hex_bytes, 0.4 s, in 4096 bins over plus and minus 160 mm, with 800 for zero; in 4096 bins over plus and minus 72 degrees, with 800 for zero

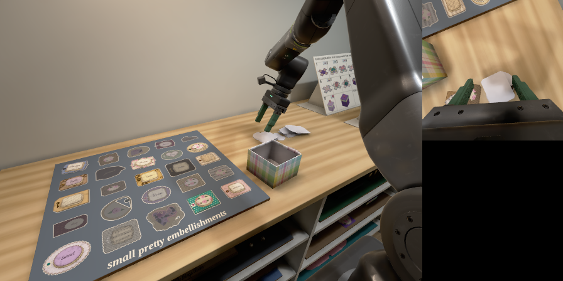R 196 331 715, -38 92 -7, -19 0 98, 79. Base. Camera 403, -1 49 87, 100 1 0

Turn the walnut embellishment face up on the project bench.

65C88C88D8D885062D475800800800
